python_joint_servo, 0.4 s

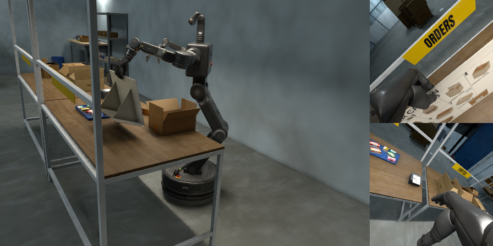R joints 45 69 -24 93 81 -71 -8, 499 -429 1114, 8 3 -100, 94 34 8, 96, tips 15 -12 123, 22 104 125, 4 106 125, -13 107 122, -28 103 103. L joints 70 91 -56 95 69 -80 44, 398 594 1140, -5 -5 -100, -77 -64 7, 0, tips 14 -38 124, 20 -50 125, 4 -50 124, -13 -49 122, -27 -50 108. Torso joints 381. Base. Camera -338 2358 1491, 16 -93 -32, -98 -19 5
right.servo_j([0.786, 1.201, -0.418, 1.622, 1.407, -1.247, -0.136])
right.gripper.move(0.096)
right.move_thumb(0.015, -0.012, 0.123)
right.move_index(0.022, 0.104, 0.125)
right.move_middle(0.004, 0.106, 0.125)
right.move_ring(-0.013, 0.107, 0.122)
right.move_little(-0.028, 0.103, 0.103)
left.servo_j([1.221, 1.590, -0.974, 1.664, 1.207, -1.392, 0.760])
left.gripper.move(0.000)
left.move_thumb(0.014, -0.038, 0.124)
left.move_index(0.020, -0.050, 0.125)
left.move_middle(0.004, -0.050, 0.124)
left.move_ring(-0.013, -0.049, 0.122)
left.move_little(-0.027, -0.050, 0.108)
torso.move(0.381)
base.move(0.000, 0.000, 0.000)

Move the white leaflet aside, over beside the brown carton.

right.move_index(0.022, 0.106, 0.124)
right.move_ring(-0.013, 0.107, 0.121)
right.move_little(-0.028, 0.104, 0.102)
left.servo_j([1.165, 1.756, -1.060, 1.637, 1.319, -1.203, 0.645])
left.move_thumb(0.017, -0.063, 0.113)
left.move_index(0.019, -0.033, 0.117)
left.move_middle(0.005, -0.044, 0.121)
left.move_ring(-0.012, -0.046, 0.120)
